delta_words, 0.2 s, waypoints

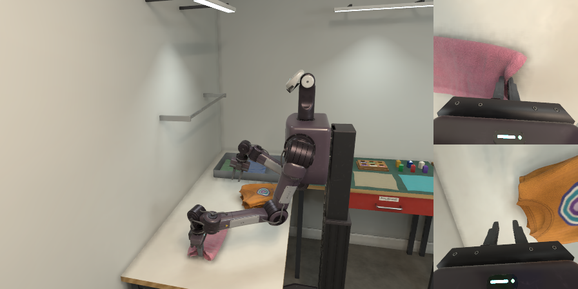R 87 770 1718, -25 97 7, 93 26 -25, 30. L -103 896 1201, 3 99 10, -25 11 -96, 7. Base. Camera 1713, -1 31 95, 100 4 0

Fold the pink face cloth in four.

R right 0 L right 1 down 3 away 1 tipaway 0 close 3 B500500500
